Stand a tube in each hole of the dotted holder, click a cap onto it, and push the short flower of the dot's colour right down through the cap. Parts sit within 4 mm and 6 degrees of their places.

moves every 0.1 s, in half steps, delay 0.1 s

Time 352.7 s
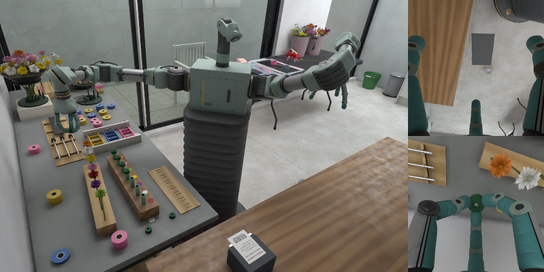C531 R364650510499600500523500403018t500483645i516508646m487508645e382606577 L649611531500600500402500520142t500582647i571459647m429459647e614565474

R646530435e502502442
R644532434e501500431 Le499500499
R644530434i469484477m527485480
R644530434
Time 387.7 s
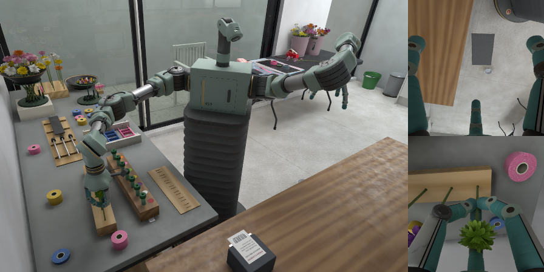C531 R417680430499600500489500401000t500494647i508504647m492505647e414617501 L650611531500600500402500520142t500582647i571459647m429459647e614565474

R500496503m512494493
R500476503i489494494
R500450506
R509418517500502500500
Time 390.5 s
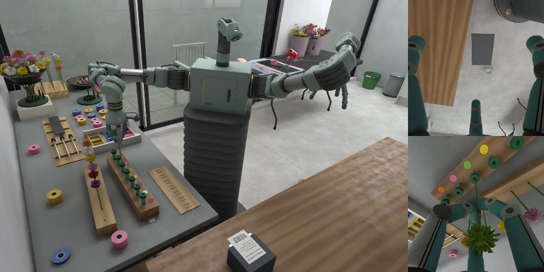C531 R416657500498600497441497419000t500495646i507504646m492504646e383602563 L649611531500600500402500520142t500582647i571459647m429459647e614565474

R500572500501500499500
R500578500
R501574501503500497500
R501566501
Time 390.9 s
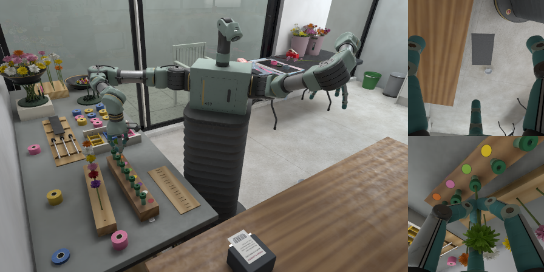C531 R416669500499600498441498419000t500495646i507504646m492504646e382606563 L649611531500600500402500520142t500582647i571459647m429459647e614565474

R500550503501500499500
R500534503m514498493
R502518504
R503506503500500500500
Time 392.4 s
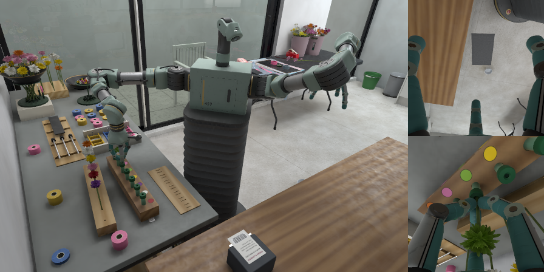C531 R416679500500600499441499419007t500491646i511506646m488506646e383609562 L649611531500600500402500520142t500582647i571459647m429459647e614565474

Rt500473500i522512500m479513500
Rt500479500i518510500
Rm490506500
hold
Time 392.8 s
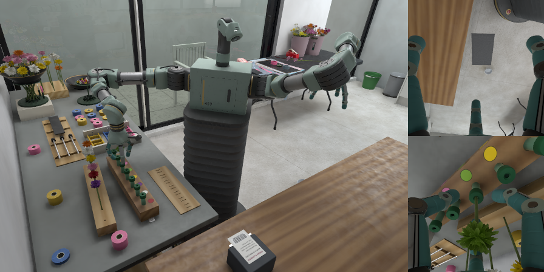C531 R416679500500600499441500419058t500463647i532518647m468519647e383609562 L649611531500600500402500520142t500582647i571459647m429459647e614565474

hold
hold
R500492503
R500468503
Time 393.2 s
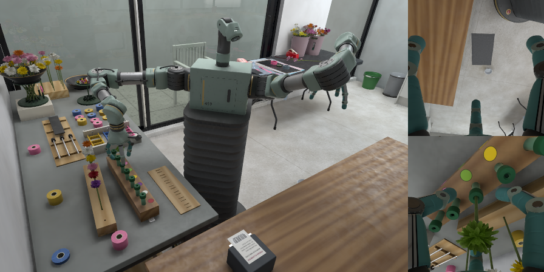C531 R416679500500600499441499419064t500460647i535520646m466520647e383609562 L649611531500600500402500520142t500582647i571459647m429459647e614565474

R500440503
R500422500
R500416500
R499414499500494500500
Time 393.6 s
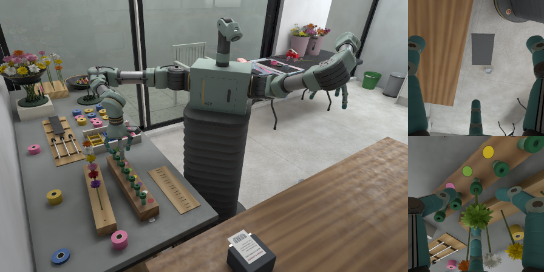C531 R416670500500600499441499419064t500460647i535520646m466520647e382607562 L649611531500600500402500520142t500582647i571459647m429459647e614565474

R488414495500486500500
R459432474500468500500
R424458450501452501500
R396486430501440501500
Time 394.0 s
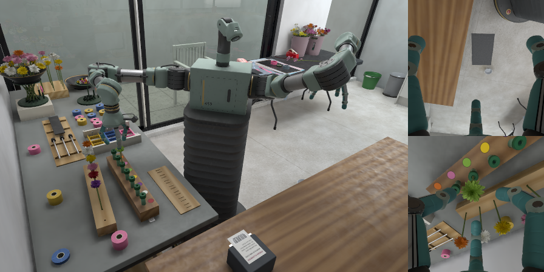C531 R412656498500600499450499413064t500460647i535520646m466520647e383603562 L650611531500600500402500520142t500582647i571459647m429459647e614565474

R386502423501438501500
R401508434500448500500
R426508451499462501500
R461504475499478501500
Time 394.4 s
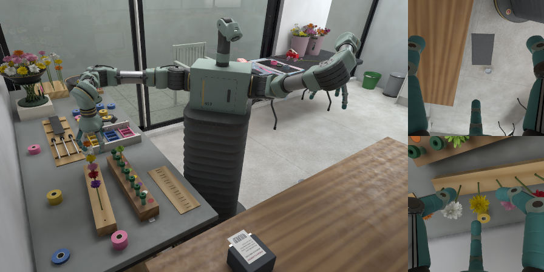C531 R394656486501600500482500402064t500460647i535520646m466520647e383604556 L649611531500600500402500520142t500582647i571459647m429459647e614565474

R484500491
hold
hold
hold
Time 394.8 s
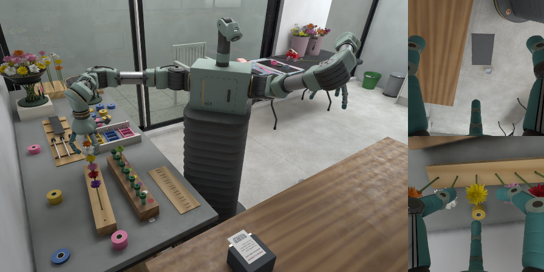C531 R390657483500600500489500401064t500460647i535520646m466520647e384605554 L649611532500600500402500520142t500582647i571459647m429459647e614565474

hold
hold
R501496501
R503496500
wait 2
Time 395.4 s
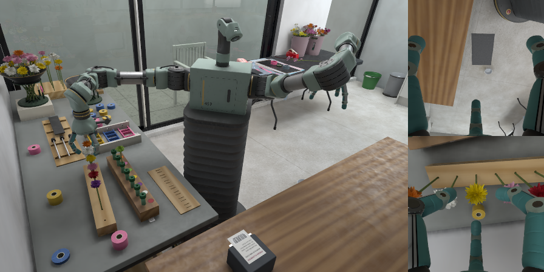C531 R390657483500600500489500401064t500460647i535520646m466520647e384604553 L649611531500600500402500520142t500582647i571459647m429459647e614565474

hold
R499538501t500504500i496498500m503498500
R496578502t500505500m504497500
R496606502t500505500i496498500
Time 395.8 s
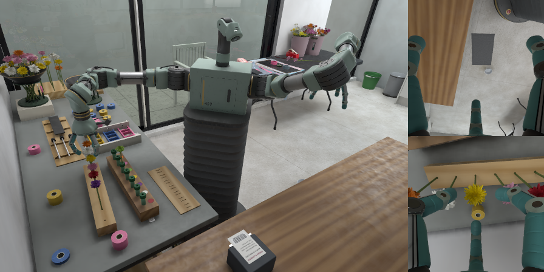C531 R390660483500600500489500401060t500462647i533519646m467519647e384605553 L649611531500600500402500520142t500582647i571459647m429459647e614565474

R497598500t500505500i496498500m504497500
R499572501t500505500i496498500m504498500
R500548503t500505500i496498500m504498500
R503526503t500505500i496498500m504498500
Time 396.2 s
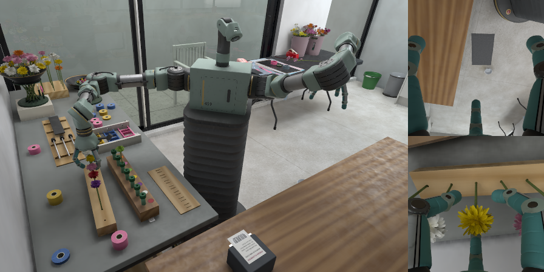C531 R389676483500600500489500401049t500469647i529517646m472516647e384611553 L649611531500600500402500520142t500582647i571459647m429459647e614565474

R503516503t500505500i496498500m504498500
Rt500505500i496498500m504498500
Rt500505500i496498500m504498500
Rt500505500i496498500m504498500
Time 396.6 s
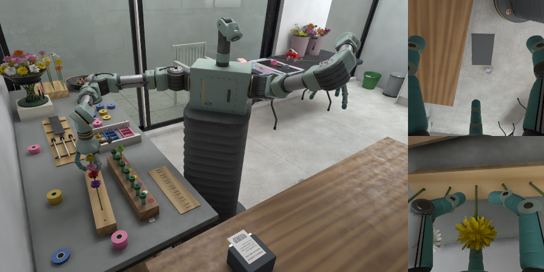C531 R390680483500600500489500401038t500475647i524514646m476514647e384612553 L649611531500600500402500520142t500582647i571459647m429459647e614565474

Rt500505500i496498500m504498500
Rt500505500i496497500m504498500
Rt500505500i496497500m504497500
Rt500505500i496497500m504497500
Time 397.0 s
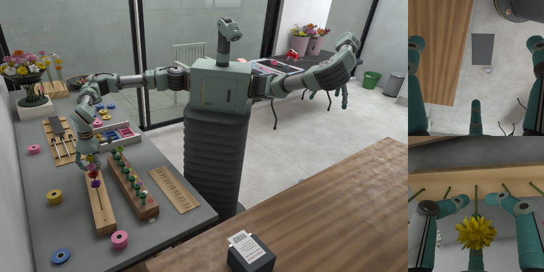C531 R390680483500600500489500401027t500481647i520512646m480511647e384612553 L649611531500600500402500520142t500582647i571459647m429459647e614565474

Rt500505500i496498500m504497500
Rt500505500i496498500m504498500
Rt500505500i496498500m505498500
Rt500505500i496498500m505498500
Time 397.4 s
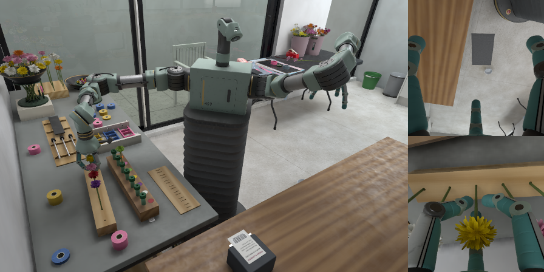C531 R390680483500600500489500401016t500487647i515509647m485508647e384612553 L649611531500600500402500520142t500582647i571459647m429459647e614565474

Rt500505500i496497500m505497500
Rt500505500i496497500m505497500
Rt500505500i496497500m505497500
Ri495498500m505497500
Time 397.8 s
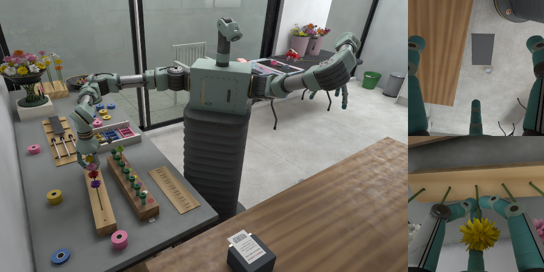C531 R390680483500600500489500401004t500493647i511506647m491506647e384612553 L649611531500600500402500520142t500582647i571459647m429459647e614565474

Ri495498500m503498500
Rt500503498i496498497m504497497
Rt500506496i492496494m509495494
R501490501t500509494i489494492m512493491
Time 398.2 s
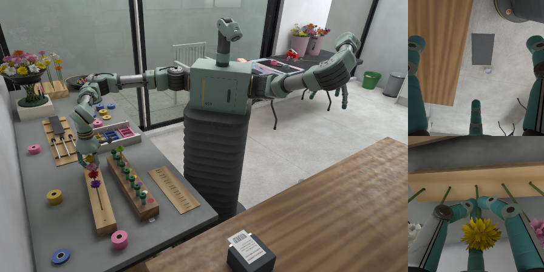C531 R390679483500600500489500401000t500495647i509505647m492504647e384612553 L649611531500600500402500520142t500582647i571459647m429459647e614565474

R501466501m512495493
R509438502t500507496
R527414506t500506497
R556406510m511496494
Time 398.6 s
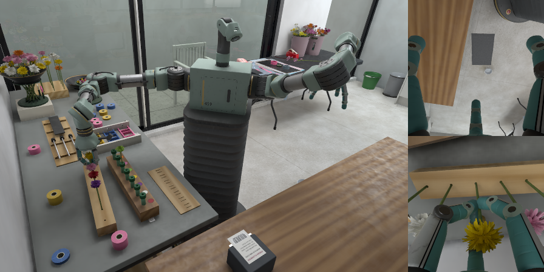C531 R390674483500600500489500401000t500497645i509505646m493503646e384611553 L649611531500600500402500520142t500582647i571459647m429459647e614565474

R594410516
R623418523
R640424525e509458470
R631432522
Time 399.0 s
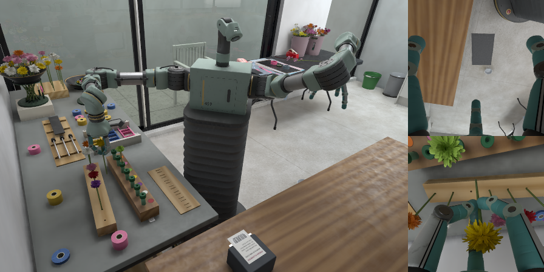C531 R406659485500600499489499401000t500497646i509504646m493503646e384606553 L649611531500600500402500520142t500582647i571459647m429459647e614565474

R607444519
R573462515
R537478510i490494494m512497494
R514492505
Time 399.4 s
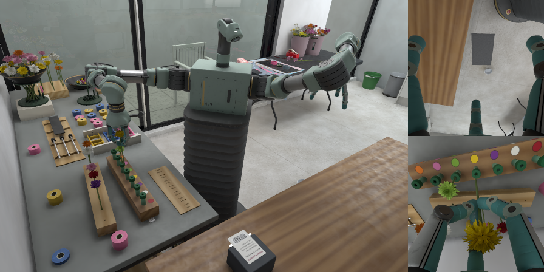C531 R424650487499600499489499401000t500497646i508504646m493503646e386599547 L650611531500600500402500520142t500582647i571459647m429459647e614565474

hold
hold
hold
R499514501499500501500
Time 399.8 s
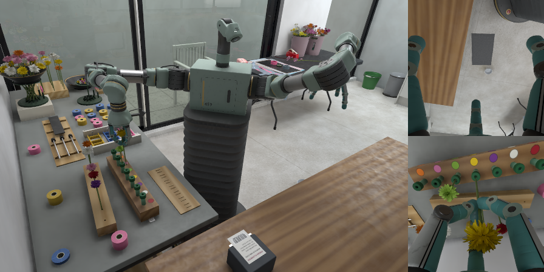C531 R424650488500600500489500401000t500497645i509504646m493504646e386598546 L649611531500600500402500520142t500582647i571459647m429459647e614565474

R499530501
R499542501
R500542503
R500548503
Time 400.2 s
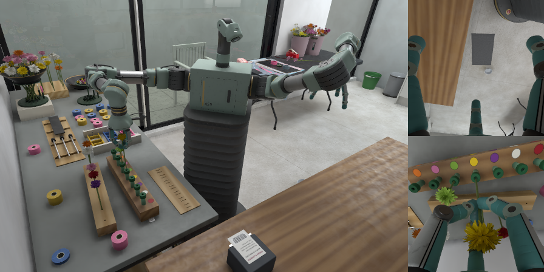C531 R424655488499600499489499401000t500497645i509504646m493504646e386600546 L649611531500600500402500520142t500582647i571459647m429459647e614565474

R500558503
R499572501
R500578500
R501576501
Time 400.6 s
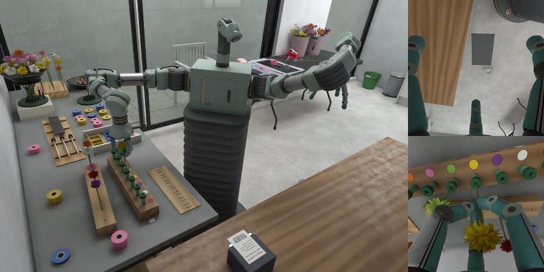C531 R424666488499600499489499401000t500497645i509504646m493504646e385605546 L649611531500600500402500520142t500582647i571459647m429459647e614565474

R501566501
R500550503501500499500
R500534503
R500518503
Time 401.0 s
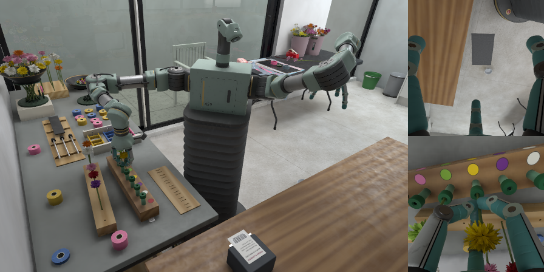C531 R424677487500600500489500401000t500497645i509504646m493504646e385610546 L649611531500600500402500520142t500582647i571459647m429459647e614565474

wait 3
Rt500505497i489495494m512498494
Rt500504498i492496495m509498495
Rt500501500i497499499m503499499
Rt500499500i501500500m499500500 L500498503
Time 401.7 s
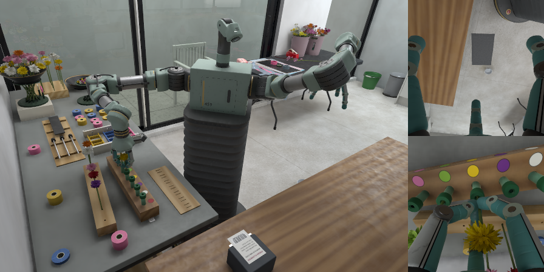C531 R424679487500600500489500401000t500497646i509505646m493504646e385612546 L649611531500600500402500520142t500582647i571459647m429459647e614565474

Rt500498500i502501500m498501500
Rt500497500i503501500m497502500
Rt500496500i504502500m497502500
Rt500485500i510507500m490506500
Rt500478500i517510500m483510500
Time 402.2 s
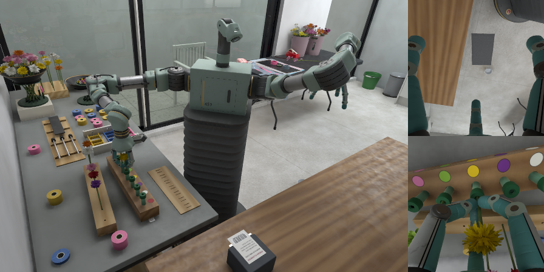C531 R424679488500600500489500401005t500493646i512506646m490505646e385612546 L649611531500600500402500520142t500582647i571459647m429459647e614565474

Rt500472501i522513501m478513501
Rt500479501i517510501m482511501
Ri509506500
Rt500495500i503502500
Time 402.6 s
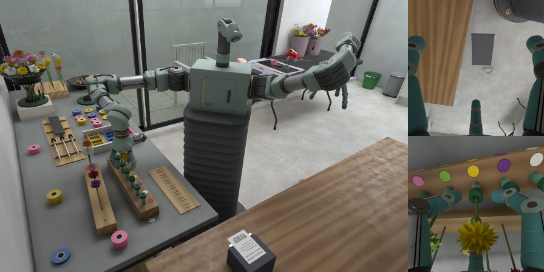C531 R424679488500600500489500401055t500465647i532518647m470517647e385612546 L649611531500600500402500520142t500582647i571459647m429459647e614565474

hold
hold
R501492501
R501468501
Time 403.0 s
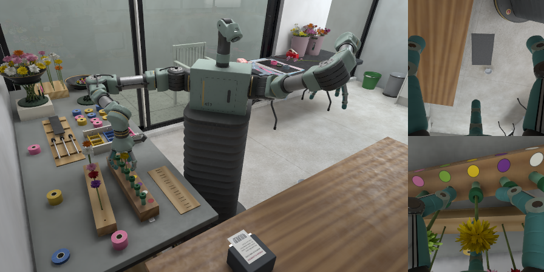C531 R424679488500600500489500401064t500460647i535520647m465520647e385612546 L649611531500600500402500520142t500582647i571459647m429459647e614565474

R501440501
R500422503
R500418503
R499414499500502500500
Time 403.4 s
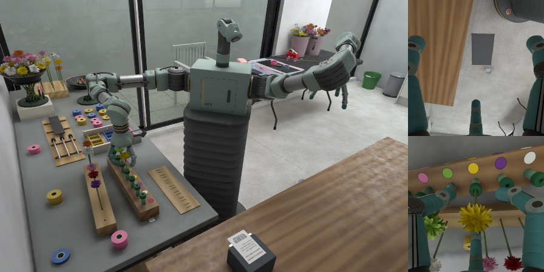C531 R424671487500600500489500401064t500460647i535520647m465520647e385608546 L649611531500600500402500520142t500582647i571459647m429459647e614565474

R497412486500504500500
R485430448500508500500
R470456408500512500500
R459484370500516500500
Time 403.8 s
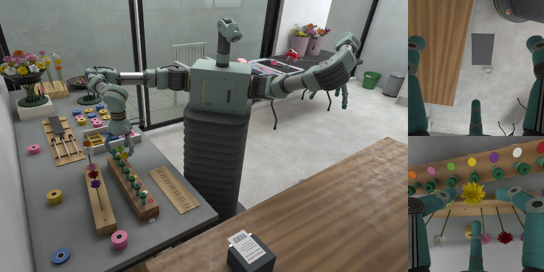C531 R423657485500600500487500401064t500460647i535520647m465520647e386602545 L649611532500600500402500520142t500582647i571459647m429459647e614565474

R452498351500516500500
R451506346499516501500
R452508353499514501500
R461506383499512501500
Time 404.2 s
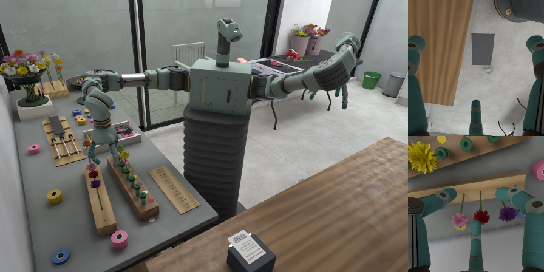C531 R415655461501600501478501403064t500460647i535520647m465520647e393601528 L649611531500600500402500520142t500582647i571459647m429459647e614565474

R472504415499508501500
R484502453
R493500480497502503500
hold
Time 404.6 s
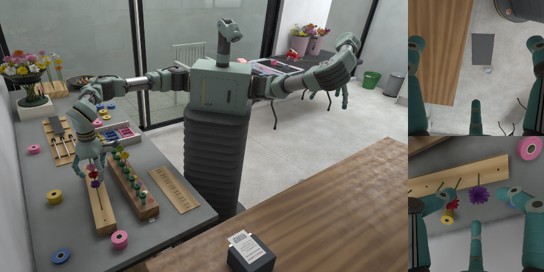C531 R409657443501600501472501404064t500460647i535520647m465520647e402602514 L650611531500600500402500520142t500582647i571459647m429459647e614565474

hold
hold
hold
hold
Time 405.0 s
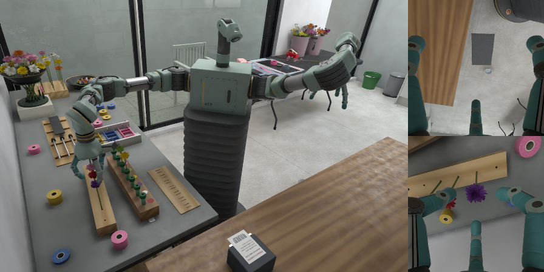C531 R409657443499600500472500404064t500460647i535520647m465520647e402602513 L649611531500600500402500520142t500582647i571459647m429459647e614565474

R501540501t500505500i495497500m505497500
R503580503499500499500
R502608504t500506500m505497500
R500598503t500506500i495497500m505497500
R500574503t500506500i495498500m505497500
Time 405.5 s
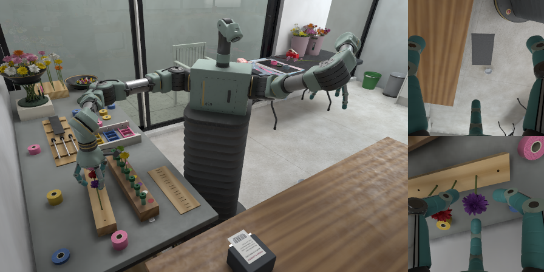C531 R409668443500600500472500404054t500465647i530517647m470518647e402608513 L650611531500600500402500520142t500582647i571459647m429459647e614565474

R502550504500500500500t500506500i495497500m505497500
R503528503t500506500i495497500m505497500
R501514501t500506500i495497500m505497500
R501506501t500506500i495497500m505497500
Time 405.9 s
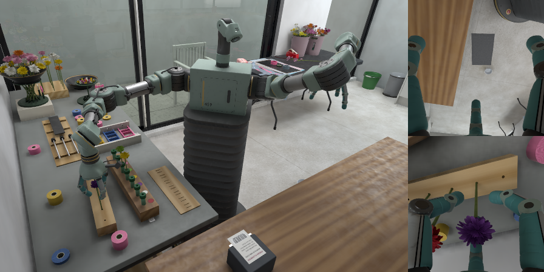C531 R409679443500600500472500404041t500473647i525514647m475514647e402614513 L649611531500600500402500520142t500582647i571459647m429459647e614565474

Rt500505500i495497500m505497500
Rt500505500i495497500m505497500
Rt500505500i495497500m505497500
Rt500505500i495497500m506497500
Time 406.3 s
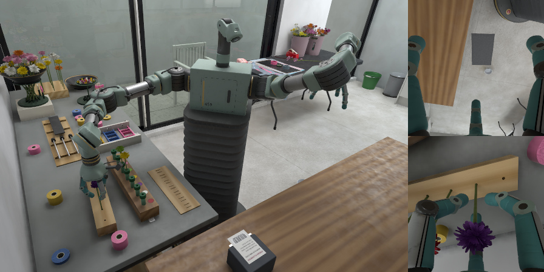C531 R409680443500600500472500404027t500479647i519511647m481511647e402615513 L650611531500600500402500520142t500582647i571459647m429459647e614565474

Rt500505500i495497500m506497500
Rt500505500i495497500m506496499
Rt500505500i495497500m506496499
Rt500505500i495497500m505497500
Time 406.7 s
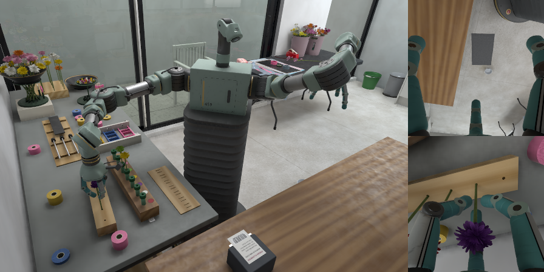C531 R409680443500600500472500404014t500486647i514508647m488508647e402615513 L650611531500600500402500520142t500582647i571459647m429459647e614565474

R499498504t500506500i495497500m505497500
Rt500506500i495497500m505497500
Rt500506499i495497499m505497499
Rt500503498i496498497m504497497
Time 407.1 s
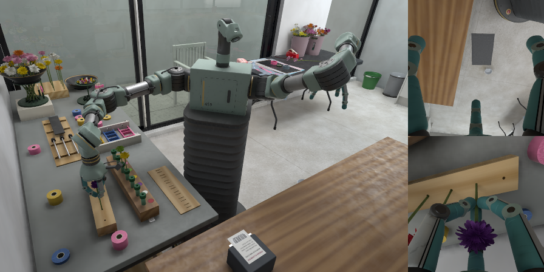C531 R409680443500600500472500404003t500492647i509505648m492505648e402615513 L650611531500600500402500520142t500582647i571459647m429459647e614565474

R500498503t500505496i492495494m508495494
Rt500508495i488493492m512493492
Rt500509495
hold
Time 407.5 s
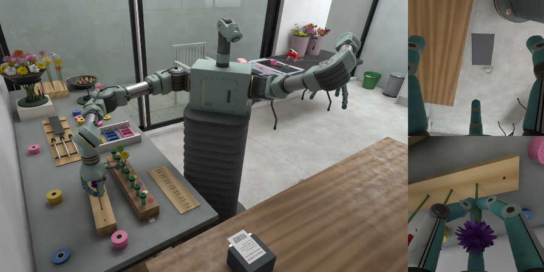C531 R409680443500600500472500404000t500492647i508504646m493504647e402615513 L650611531500600500402500520142t500582647i571459647m429459647e614565474

hold
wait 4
R500486503
R500466503
R505440507
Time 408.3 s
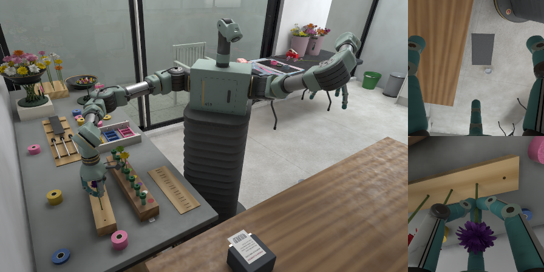C531 R409680443500600500472500404000t500493646i508504646m494504647e402615513 L649611531500600500402500520142t500582647i571459647m429459647e614565474

R509420517500502500500
R524414539500506500500
R543422566500510500500
R561434591500514500500
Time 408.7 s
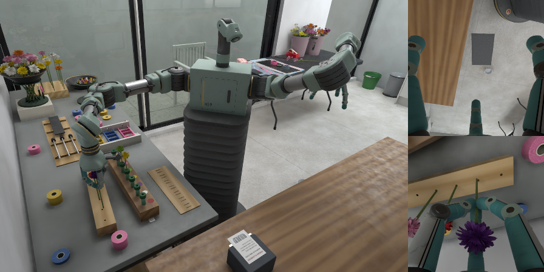C531 R410668445500600500471500404000t500493646i508504646m494504647e400608516 L649611531500600500402500520142t500582647i571459647m429459647e614565474

R571438606501516499500
R574440611501516499500
R574442609501516499500
R564450593501514499500
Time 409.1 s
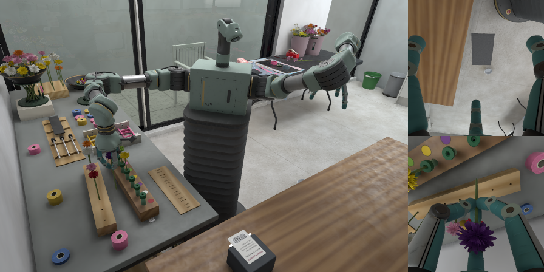C531 R422657461500600499462499407000t500493646i508504646m494504647e394600526 L649611532500600500402500520142t500582647i571459647m429459647e614565474

R550462573501512499500
R533474547
hold
R506494508
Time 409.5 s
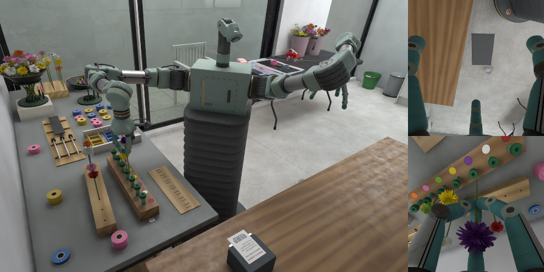C531 R432650474500600499456499410000t500493646i508504646m494504647e391595532 L650611532500600500402500520142t500582647i571459647m429459647e614565474

R500498503
hold
hold
R500512503503500503500
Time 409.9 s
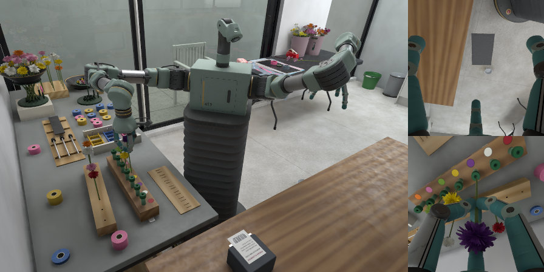C531 R433650475500600500456500410000t500493646i508504646m494504647e391594533 L649611531500600500402500520142t500582647i571459647m429459647e614565474

R503528503506500505500
R503542503
R501544501
R500550503i489495494
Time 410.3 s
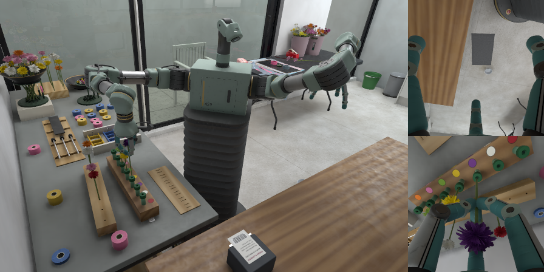C531 R433655475498600502456501410000t500493646i508504646m494504647e392595531 L650611531500600500402500520142t500582647i571459647m429459647e614565474

R499560504499500499500
R499570504
R497576503497500497500
R499574501497500497500
